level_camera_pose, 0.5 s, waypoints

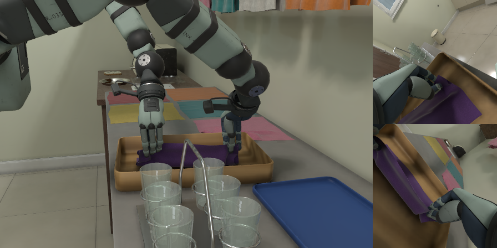R 99 292 765, 1 100 0, -14 0 99, 0, tips 12 33 104, 18 40 105, 2 40 106, -9 35 101. L -87 290 741, 0 100 -1, -13 1 99, 0, tips 15 -39 101, 16 -51 105, 3 -37 105, -9 -35 100. Base. Camera 342, 0 29 96, 100 0 0
R525573441501600500486500599000t500500500i500500500m500500500r500500500 L478573435500600499487501599000t500500500i500500500m500500500r500500500 B500500500

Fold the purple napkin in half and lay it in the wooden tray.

R526578435500600499486501599000t506531483i497482489m502490494 L479578429499600499486501599000t501483490i501514494m501507495r500501499
